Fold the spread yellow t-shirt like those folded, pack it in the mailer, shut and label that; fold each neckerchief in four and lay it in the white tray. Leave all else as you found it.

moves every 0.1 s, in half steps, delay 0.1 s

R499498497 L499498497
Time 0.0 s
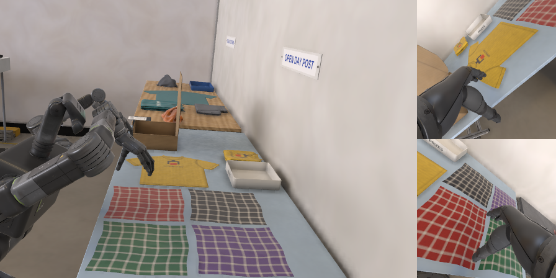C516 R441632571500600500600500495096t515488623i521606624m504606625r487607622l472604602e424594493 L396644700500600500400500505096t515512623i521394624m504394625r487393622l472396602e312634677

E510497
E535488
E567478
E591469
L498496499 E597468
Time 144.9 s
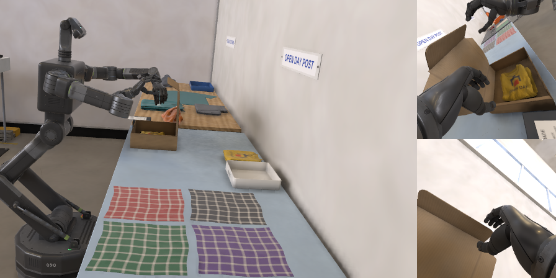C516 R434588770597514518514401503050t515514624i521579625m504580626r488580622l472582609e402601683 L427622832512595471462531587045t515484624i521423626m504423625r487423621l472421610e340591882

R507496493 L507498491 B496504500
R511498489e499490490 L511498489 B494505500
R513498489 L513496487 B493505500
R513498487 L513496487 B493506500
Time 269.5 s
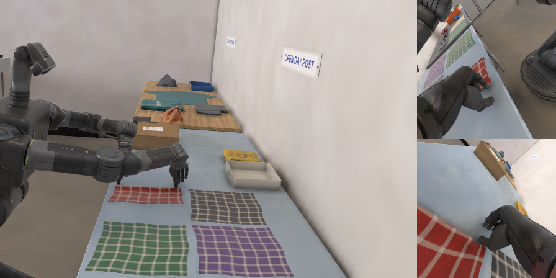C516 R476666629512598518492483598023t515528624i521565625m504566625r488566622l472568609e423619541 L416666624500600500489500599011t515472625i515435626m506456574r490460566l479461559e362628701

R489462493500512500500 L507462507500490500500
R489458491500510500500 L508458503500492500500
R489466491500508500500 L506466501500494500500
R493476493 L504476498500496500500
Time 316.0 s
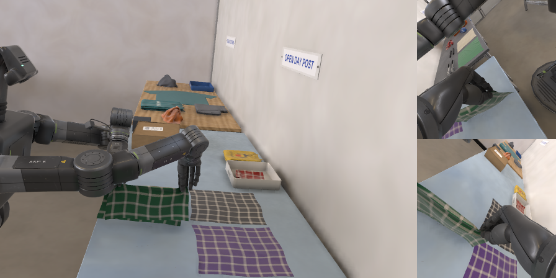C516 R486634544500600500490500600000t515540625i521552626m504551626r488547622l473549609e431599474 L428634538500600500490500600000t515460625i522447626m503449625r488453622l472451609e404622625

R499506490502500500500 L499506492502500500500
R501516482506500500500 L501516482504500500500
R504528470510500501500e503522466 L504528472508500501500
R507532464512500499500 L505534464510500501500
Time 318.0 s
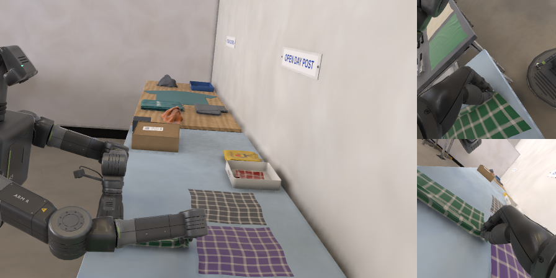C516 R490664511497593536491464593000t515540625i521552626m504551626r488547622l473549609e426626446 L432665506497596527491473596000t515460625i522447626m503449625r488453622l472451609e417628590

R499508490
L496502498
hold
hold
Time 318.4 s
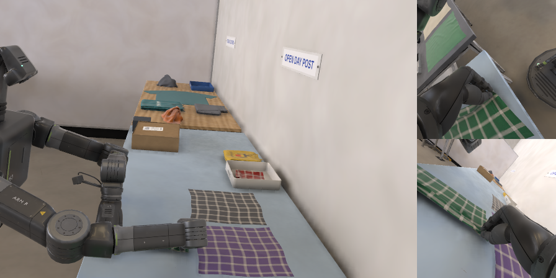C516 R491667508496593537491462592000t515540625i521552626m504551626r488547622l473549609e425628445 L432667503497596528491472596000t515460625i522447626m503449625r488453622l472451609e417629587

hold
hold
Rt502521491i499488495m501495497r500502500l499502500 Lt502479491i498513495m501504498r500498500l500499500
Rt501508496i500499499m500503499r499508500l500506500 Lt501492495i498502498m501497499r499492500l500494500
Rt500492499i500509499m500512500r500515501l500513501 Lt500507499i499491499m501488500r499480502l499485501
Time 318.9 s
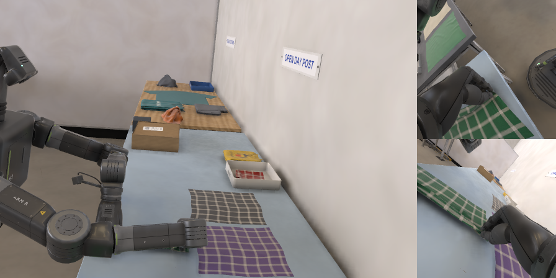C516 R491667508496593537491463592000t515541625i521552626m504552626r488548622l472550609e425627445 L432667503497596528491472596000t515460625i522447626m504448625r488452622l472450609e417629587

Rt500487500i500515501m500512500r500518501l500516500 Lt500513500i499491499m500487500r500487500l500484500
Rt500485501i500514499m500511500r500511500l500509500 Lt500515500i500486499m500488500r501492499l501491499
Rt500492501i500507500r500506499l500506499 Lt500508500i500492500m500495500r501495499l501494499
Ri500501499l500504500
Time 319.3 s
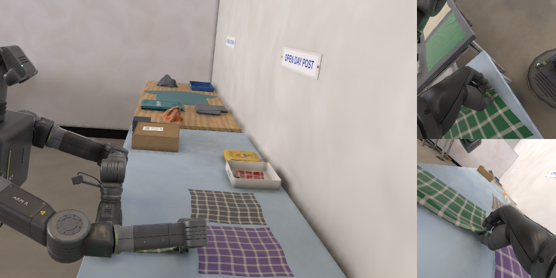C516 R491667508496593537491463592023t515528624i521567626m504565625r487566622l472565610e425627445 L432667503497596528491472596023t515472624i521435625m504434625r488437622l472435609e417629587

Ll500497500
hold
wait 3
R498498498496500500500 L498498500498500498500
R498498496490500499500 L498500496492500497500
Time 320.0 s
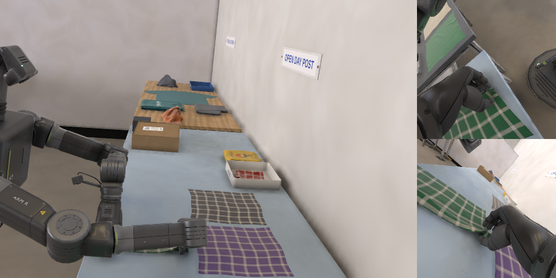C516 R491667508496593537491463592025t515527625i521566625m504567625r487567621l472569610e425627445 L432667503497596528491472596025t515473624i521433625m504433625r488433622l472431609e417629587

R499498490482500499500 L499500490486500499500
R497500486474500498500 L501502484482500499500
R498500480470500498500 L502500478480500498500
R500498476468500497500 L500500474478500498500e494516505
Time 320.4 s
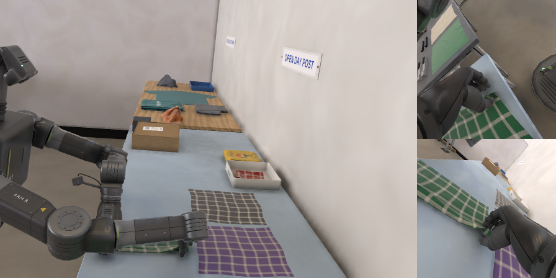C516 R491668505498597524490476597024t515527625i521566625m504567625r487567621l472569610e426625445 L432668499499598518491482598025t515473624i521433625m504433625r488433622l472431609e416631588

R500496470472500498500 L501498468480500498500
R501494464476500496500 L501498462482500499500
R501496462480500498500 L501496462484498499500
R500492470484502499500 L502492474486496499500
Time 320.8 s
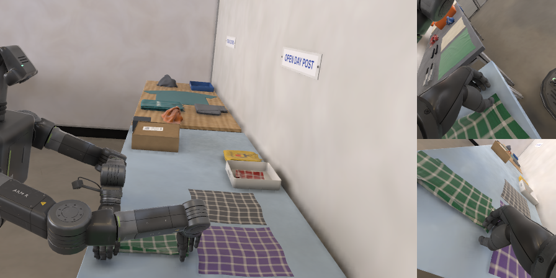C516 R492668498500600506490494599024t515527625i521566625m504567625r487567621l472569610e426620443 L433668492499600505490495599025t515473624i521433625m504433625r488433622l472431609e415634587

R495486482490506499500e499482486 L501486488490494499500
R493476489494508500500e494482477 L502476498496492500500
R489464491498510500500e492482473 L506464500498490498500
R487454493500510500500e490484471 L510454501500490498500
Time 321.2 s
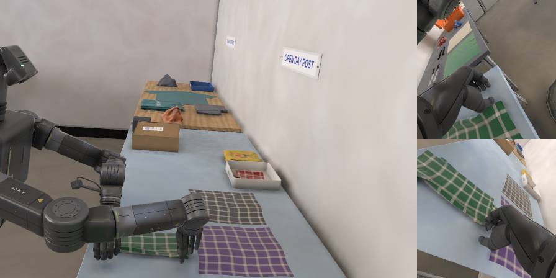C516 R491665494500600499494501600024t515527625i521566625m504567625r487567621l472569610e426617440 L434665489500600500486500599025t515473624i521433625m504433625r488433622l472431609e415635587

R486452495502510500500 L510452503500492500500
R488460501500506500500 L506460502500494500500
R492472501500504500500 L506474502500494500500
L502488502
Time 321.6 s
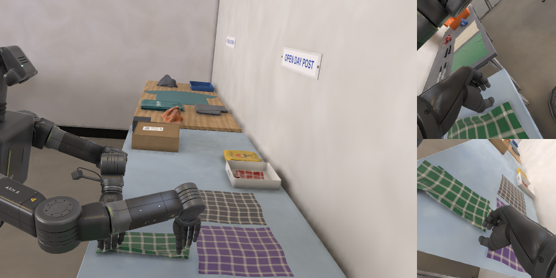C516 R489657493500600500500500600024t515527625i521566625m504567625r487567621l472569610e424614434 L436657489500600500481500598025t515473624i521433625m504433625r488433622l472431609e416631586

hold
hold
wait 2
R498498504 L498496504
R498496506
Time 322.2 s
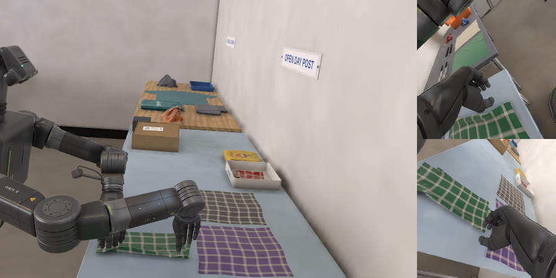C516 R489656493500600500500500600024t515527625i521566625m504567625r487567621l472569610e424613434 L436656489500600500479500598025t515473624i521433625m504433625r488433622l472431609e417630586

hold
hold
hold
R497498518502500500500 L495498518498502500500
R495498536504498500500 L493498534494504500500
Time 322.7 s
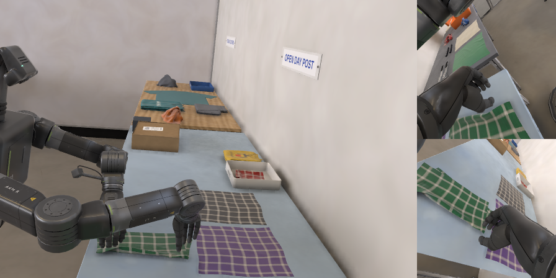C516 R489656493500600500500500600024t515527625i521566625m504567625r487567621l472569610e424613434 L436656489500600500479500598025t515473624i521433625m504433625r488433622l472431609e417630586

R493498560508496499500 L490498553490504499500
R492496572510494499500 L489498563488506499500
R492498578510494499500 L488498567488506497500
R494498576510494501500e515504543 L489500565488506497500
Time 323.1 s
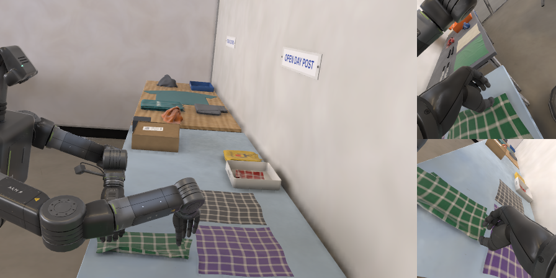C516 R488656503500600505498495600024t515527625i521566625m504567625r487567621l472569610e426615438 L435656498501600495482506598025t515473624i521433625m504433625r488433622l472431609e414634596

R494500574510494501500e515502543 L489498563488506499500
R494498574510494499500 L489500561490506499500
R494506574510496499500 L489508559490504499500
R496514572510496501500 L489516559488504499500
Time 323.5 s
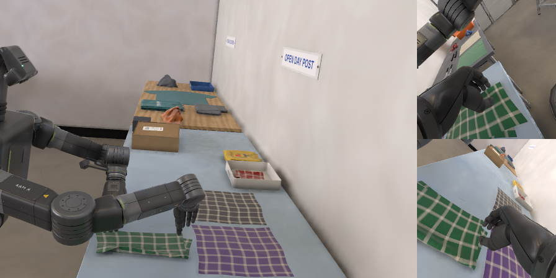C516 R487656518499599511494489599024t515527625i521566625m504567625r487567621l472569610e428616447 L433656510502599486487514598025t515473624i521433625m504433625r488433622l472431609e407638610

R496526570510496501500 L489526557488504499500
R496532568510496501500 L489532555490504499500
R496530554508498499500 L492530544492504499500
R497520538506498498500 L494522530494502500500
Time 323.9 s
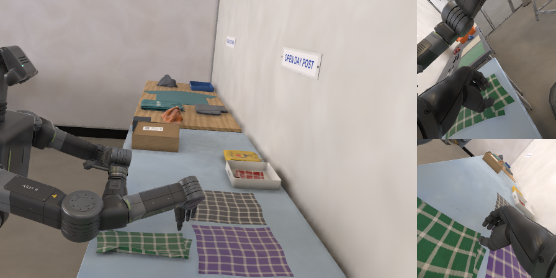C516 R486661533498598518491482598024t515527625i521566625m504567625r487567621l472569610e430620457 L431661522503598479489521597025t515473624i521433625m504433625r488433622l472431609e398643622

R497510518 L497510514
hold
R498498498
hold
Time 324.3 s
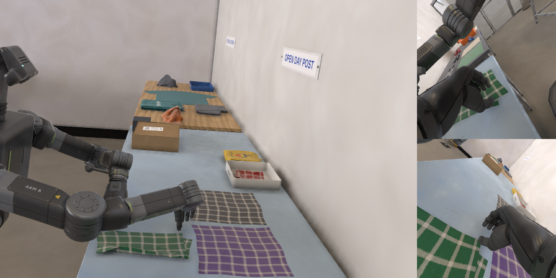C516 R486664538498598521490479597024t515527625i521566625m504567625r487567621l472569610e430623460 L430664526503597476490524597025t515473624i521433625m504433625r488433622l472431609e393645626

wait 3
R498496498 L498498498
hold
hold
R498498498 L498498498
hold
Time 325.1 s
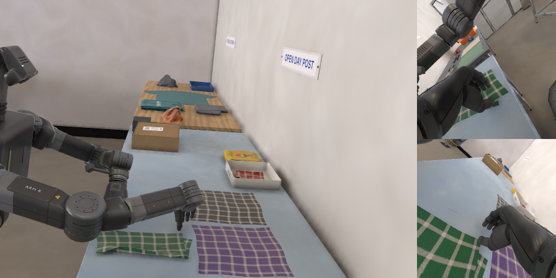C516 R486664538498598521490479597024t515527625i521566625m504567625r487567621l472569610e430623460 L430664525503597476490524597025t515473624i521433625m504433625r488433622l472431609e394645625

hold
R496510498 L500510500
R496522498 L500522500
R496526498 L498526498
R498518498 L498516498
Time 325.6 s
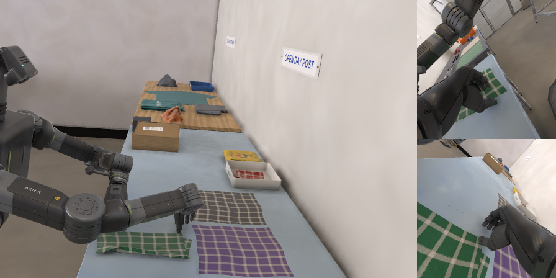C516 R486667537498598521490479597024t515527625i521566625m504567625r487567621l472569610e429624460 L430667525503597476490524597025t515473624i521433625m504433625r488433622l472431609e393646625

R500508498 L496506498
R504504498 L492504499
R510504501 L488504499
R514504499t499498500 L486502499
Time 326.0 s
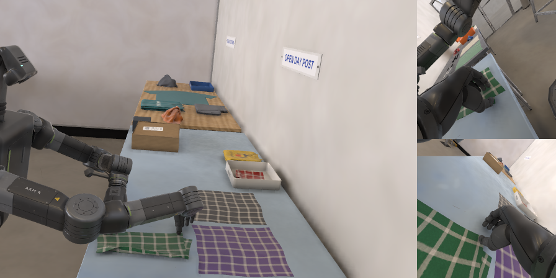C516 R487668537498598521490479597023t516529624i521566625m504567625r487567621l472569610e429625461 L430668525503597476490524597024t514472624i521433625m504433625r488433622l472431609e392646625

R514504499 L484502499t502501501
R512502497 L484502499
R512502497t498496500 L486502499
R510502499t497495501 L488502499
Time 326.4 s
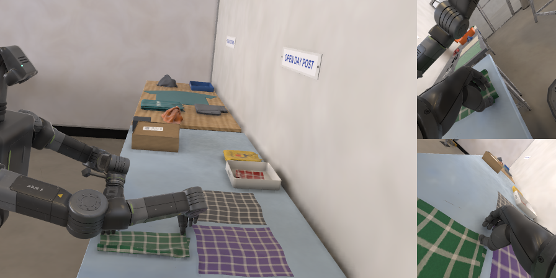C516 R490668537498598521490479597022t516530624i521566625m504567625r487567621l472569610e430624465 L427668525503597476490524597023t514471624i521433625m504433625r488433622l472431609e392647626

Rt497495501 Lt502503501
Rt497494501 Lt503503501
Lt503504501
hold
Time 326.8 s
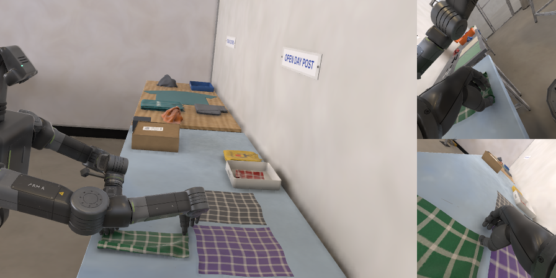C516 R491668537498598521490479597023t515529624i521566625m504567625r487567621l472569610e430623468 L427668525503597476490524597023t514471624i521433625m504433625r488433622l472431609e391647626

hold
Rt498494501 Lt503505501
R498492498t499489501i500505500m500505500r500505500l500505500 L496494504t503511501i500496500m500495500r500495500l500495500
R498476498t499487501 L495478514t503512501
R498462496500506502500t499489501e503478484 L496464522500494502500t501511500e498476522
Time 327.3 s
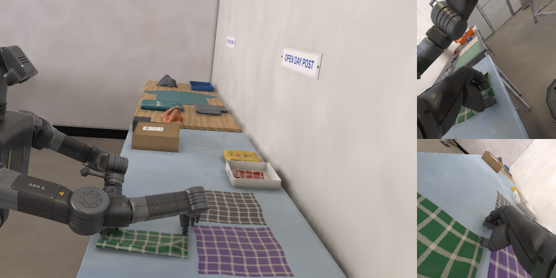C516 R491668537498598520490479597032t514522625i521569625m504569625r487570621l472572610e430623468 L426668525503597476490524597031t517477625i521431625m504431625r488430622l472428609e391647626

R497454494498516504500t501499500r500501500 L498458526502484504500t499501499
R493458483496524504500t501505500 L500462528503476506500t498496499i500499500
R488464475496530504500 L506466527505472506500
R485472461498532506500 L512470525505468506500
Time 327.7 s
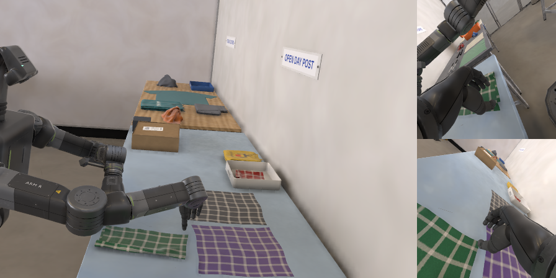C516 R491660535499598518502482598037t514519625i521571625m504572625r487572621l472574610e430619461 L426660531503597478478522595036t516480624i521429625m504429625r488428622l472426609e390642631

R480474448498532506500t501502499 L516474523505468506500
R477478436496532506500 L520478522505468506500
R472480425496532506500 L526480520505468508500
R469484413495532508500e464478405 L531484517505468508500
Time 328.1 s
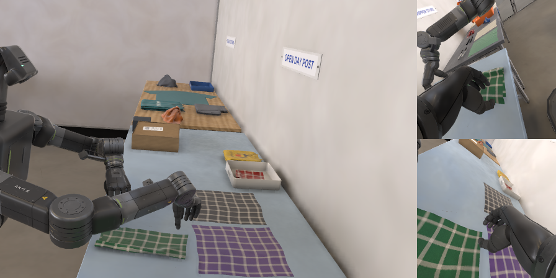C516 R487655524499599516525485596034t515522624i521571625m504572625r487572621l472574610e427617444 L430656536502598482457517588035t516478624i521429625m504429625r488428622l472426609e390639633

R466488403495532508500e454478402 L535488513505468506500
R468490405498530506500e453482412 L533492509505470506500
R472494423498522504500e457490432 L528494504504478504500
R482496450498514504500 L518496503504486502500
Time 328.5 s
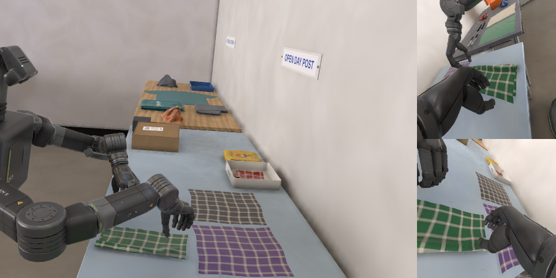C516 R481653506498599514545488588034t515522624i521571625m504572625r487572621l472574610e419613425 L437654538500599485438512578035t516478624i521429625m504429625r488428622l472426609e393636632

R492498479 L508498503
hold
hold
hold
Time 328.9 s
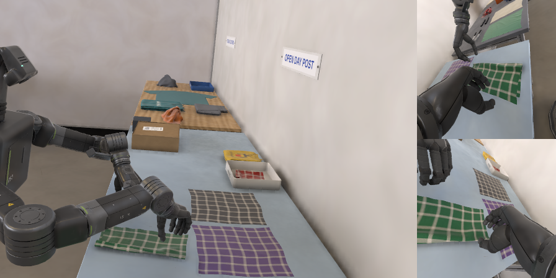C516 R480653501497599513549490587034t515522624i521571625m504572625r487572621l472574610e416612419 L439654539500599487435510575035t516478624i521429625m504429625r488428622l472426609e394636631

hold
hold
R484498501500506500500 L508498499498496502500
R470498500502512502500 L522498496498494502500
R456500496502520502500 L535500493498490504500
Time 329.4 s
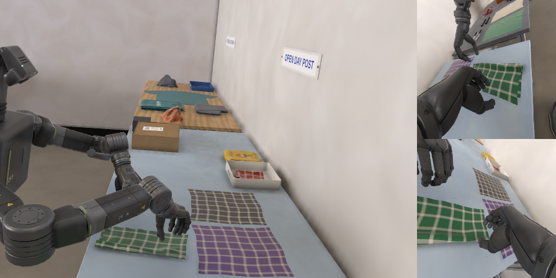C516 R478653502497599513551490586034t515522624i521571625m504572625r487572621l472574610e415612419 L440654539500599486434510574035t516478624i521429625m504429625r488428622l472426609e394636631

R452500496502524504500 L541500491498486504500
R448502498502526504500 L543504489498484504500
R450504500504526504500 L541504489498484504500
R454506500504526504500 L537506487498484504500
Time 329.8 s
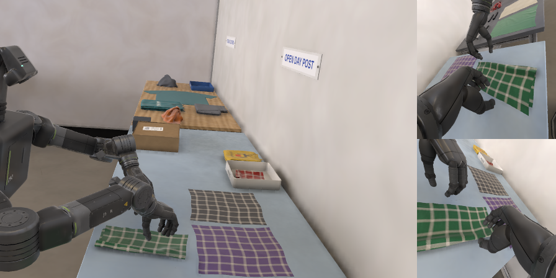C516 R469654501497599515564490576034t515522624i521571625m504572625r487572621l472574610e410611412 L448654537498599484427510568035t516478624i521429625m504429625r488428622l472426609e397636627

R460508501502526506500 L533506487498484504500
R466508501502526506500 L529508486498484502500
R470508504502528504500e491496491 L525508488498484504500
R476510504502528504500 L519510486498484504500
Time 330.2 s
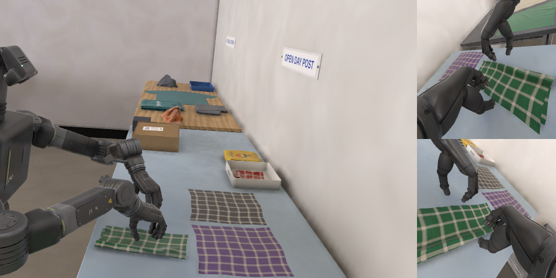C516 R462656500497598517577491563034t515522624i521571625m504572625r487572621l472574610e406611408 L455656534498598483420508559035t516478624i521429625m504429625r488428622l472426609e401637622

R479510506502526504500 L515512485498484504500
R483514507503526506500 L509514485498484504500
R489514509502526504500 L507514485498484504500
R493520513502528504500 L502520480500480502500
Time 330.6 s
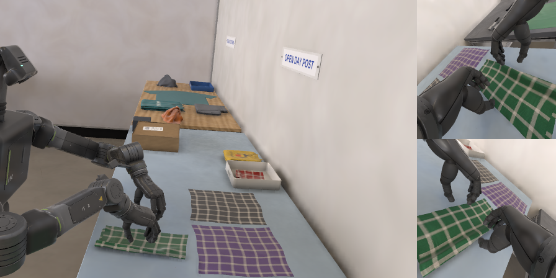C516 R458659501497598520588493547034t515522624i521571625m504572625r487572621l472574610e405612408 L458659531496598481414507550035t516478624i521429625m504429625r488428622l472426609e402639618

R496526520500526502500 L500526480500478500500
R499536518500522500500 L495534484500478500500
R499538514500518498500 L497538492500482500500
R498534506 L496536496
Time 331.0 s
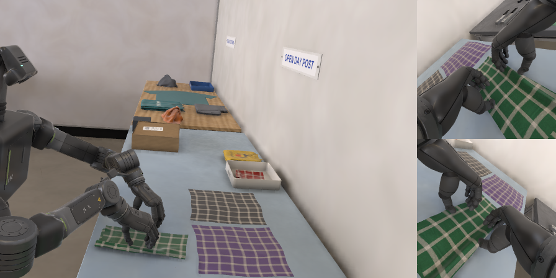C516 R458665504500598520595494532034t515522624i521571625m504572625r487572621l472574610e408616411 L459665527498598480407506537035t516478624i521429625m504429625r488428622l472426609e403643614

R496524504 L498524498
R498512502 L498512500
L498504502r500502500l500501500
Rt500499501 Lt500495500i500502500m500501500r500505500l500505500
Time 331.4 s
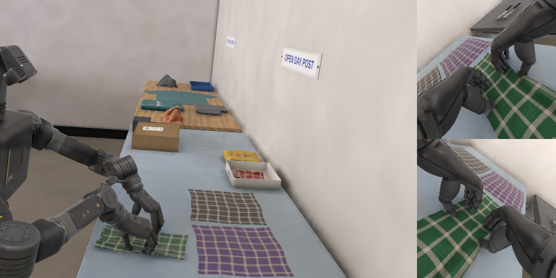C516 R458669505501598520595493529033t515523624i521571625m504572625r487572621l472574610e409619413 L459669526499598480406506535035t515478624i521429625m504429625r488428622l472426609e402646612

Lt500491499i500505499m500502500
Lt500489498i500506499m500503499r500504500
R498504500 Lt500493499m500503500r500503500l500503500
Rt500501500i500499500m500498500r500499500l500499500 Lt500498500r499504500l500503500
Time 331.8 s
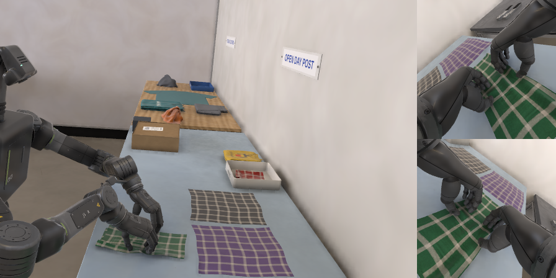C516 R458669505501598520595493529034t515523624i521571625m504572625r487572621l472574610e409619413 L459669526499598480406506535021t516469623i521434624m504431624r488433622l472431609e402646612

Rt500505500i500496500m500495500r500495500l500496500 Lt500499500i500502500m500502500l500503500
Rm500495500 Lt500498500m500502500r500503500l500503500
Rt500504500i500496500m500495500r500495500l500495500 Li500502500m500502500r500503500
Rt499504500i500496500m500495500r500495500l500495500 Lt500498500i500502500m500502500l500502500
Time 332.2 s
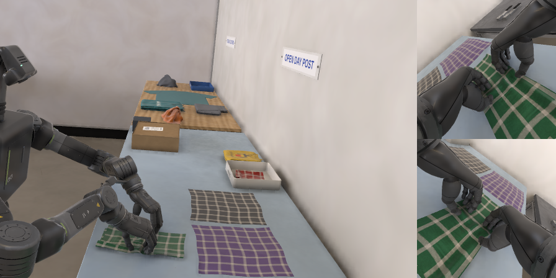C516 R458669505500598520595493529025t516527624i521568625m504567625r487568621l472570610e409619413 L459669526499598480406506535017t516467623i521436624m504434625r488436621l472435609e401646612

Rt499504500i500496500m500495500r500495500l500494500 Lt500498500m500502500r500502500
Rt499504500i500496500m500495500r500495500l500494500 Li500502500m500502500r500502500l500502500
Rt499504500i500496500m500495500r500495500l501494500 Lt500498500i500502500m500502500r500503500
Rt500504500i500495500m500495500r500495500l501494500 Lm500502500l501502500
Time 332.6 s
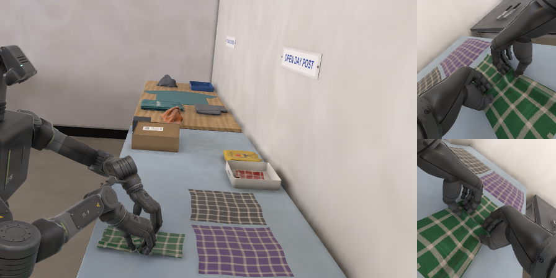C516 R458669505501598521595493529016t515531624i521563625m504562625r487561622l472562610e409619413 L459669526499598480406506535012t516464623i521438624m504436625r488439621l472437609e401646612

Rt500504500i500495500m500494500r500495500l500494500 Lt500498500i500502500m500502500
Rt500504500i500495500m500494500r500495500l500494500 Lt500498500i500502500m500502500r500502500l500502500
Rt500505500i500495500m500497500r500495500l500494499 Lt500498499i500502500r500503500l500502500
Rt500505500i500495500m500501500r500495500l500494499 L498502504500498500500t500498499i500502500m500502500l500502500
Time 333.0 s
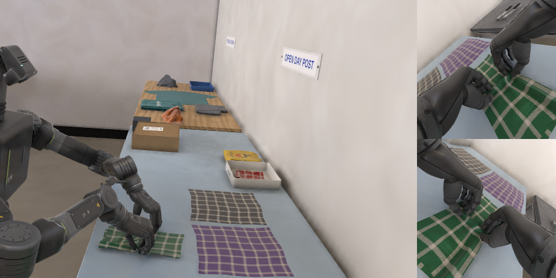C516 R458669505501598521595493529006t515536624i521557625m504556626r487555622l472555610e409619413 L459669526499598480406506535008t516462623i521440624m504439624r488441621l472440609e401646612

Rt500505500i500494500r500495500l500495500 Lr500503500
Rt500506500i500494500r500494500 Lt500499500l500501500
Rt500507499i500493498 Lt499499500i500501500
Rt500508499 Lm500501500l500501500
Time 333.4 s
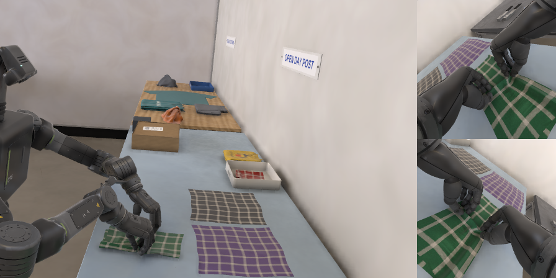C516 R458669505501598521595493529001t515539626i522553626m504558626r487549622l472549610e409619413 L459669526500598480406507534005t516461622i521442625m504440625r488443621l472441609e401646612

Rt500507498i499494498m500498499 Lt500498500i500502500
Rt500512496i498492497m500497499 Lr499502500l500501500
Rt501513495i498491497m500496499 Lm500502500l500501500
Lt500497499i499502499l500501500
Lr500502500l500501500
Ll500501500
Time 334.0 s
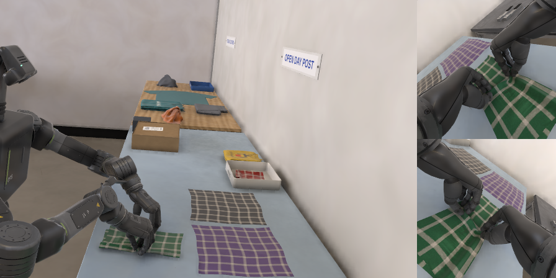C516 R458669505501598521595493529001t514538625i521552626m504557625r487547622l472549609e409619413 L459669526500598480406507534003t516460622i521443624m504441625r487445621l472443609e401646612

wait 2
Rt502517494i499490496m500497498 Lt499495499i500503499m500503499
Rt503526490i499485494m500494498 Lt501486495i500508497m500505498
Rt504535483i498479490m500491496 Lt502477489i500513495m500508497
Lt501478489l500501500
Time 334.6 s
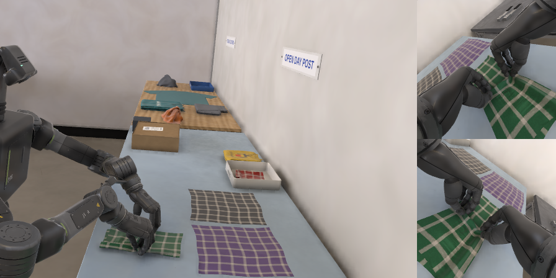C516 R458669505501598521595493529000t515540625i523553626m504557625r487547622l472549609e409619413 L459669526500598480406507534000t517458622i521444624m504442625r487446621l472444609e401646612

Rt504534483 Li499514494m501507497r500501500
Lt501478489r500502500l500501500
Ri497478490 L500504504i498515494l500501500
R498496496 L500496504m500507497
R498482496 L498482504e508484505
R498462498 L498462504r500501500l500501500
